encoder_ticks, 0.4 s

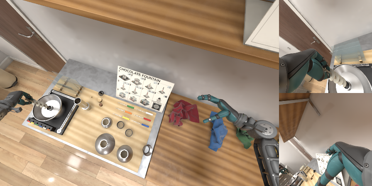R joints -38 37 27 116 117 -56 -4, 357 -309 424, -1 94 -34, 100 1 1, 96, tips 15 -12 123, 21 106 124, 4 106 125, -13 107 122. L joints 52 89 -93 80 57 -9 39, 448 685 284, 8 10 -99, -96 -24 -10, 5, tips 15 -34 125, 24 -54 125, 7 -53 124, -10 -42 59. Torso joints 646. Base. Head 0 68. Camera 217 0 984, 37 0 -93, 0 -100 0
1610,2470,2359,3372,3382,1407,2001,96,15,-12,123,21,106,124,4,106,125,-13,107,122,2642,3056,986,2959,2701,1950,2493,5,15,-34,125,24,-54,125,7,-53,124,-10,-42,59,646,0,0,2048,2047,2824

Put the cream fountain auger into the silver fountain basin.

1610,2470,2359,3372,3382,1407,2001,96,15,-12,123,21,106,124,4,106,125,-13,107,122,2628,3046,987,2950,2653,1960,2545,0,15,-41,124,23,-52,125,6,-51,123,-10,-42,59,646,0,0,2048,2045,2824
